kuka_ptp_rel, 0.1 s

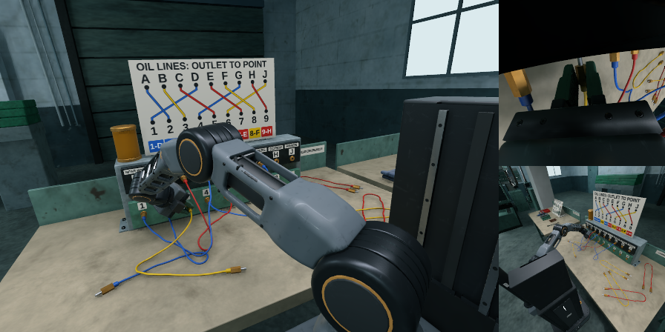R joints 66 60 61 -56 62 43, 184 -624 71, -61 -42 -67, -74 0 68, 15. Torso joints 499. Base. Camera 294 177 452, -38 -87 -30, -91 42 -5

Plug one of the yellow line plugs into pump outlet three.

PTP_REL {A1 0.11, A2 0.67, A3 -1.24, A4 0.24, A5 0.25, A6 -0.62}
GRIP(0.3)
